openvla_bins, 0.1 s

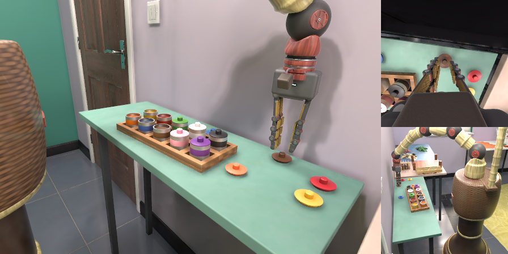R 238 38 561, -1 92 39, 79 24 -56, 27. Camera 275, 4 -94 -35

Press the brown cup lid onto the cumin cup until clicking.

128 132 129 128 128 128 16
